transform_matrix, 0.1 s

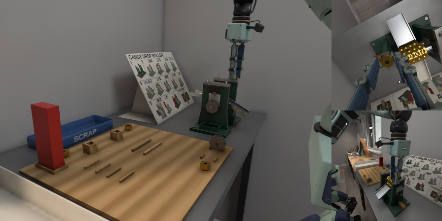R 366 -396 205, -1 1 -100, 19 98 0, 36. Base. Camera 150 548 312, 47 -84 -28, -87 -49 3
matrix: -0.983 0.186 -0.006 0.366 0.186 0.983 0.006 -0.396 0.007 0.005 -1.000 0.205; gripper: 0.036
base: 0.000 0.000 0.000

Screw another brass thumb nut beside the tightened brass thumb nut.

matrix: -0.983 0.185 -0.007 0.366 0.185 0.983 0.007 -0.396 0.008 0.006 -1.000 0.206
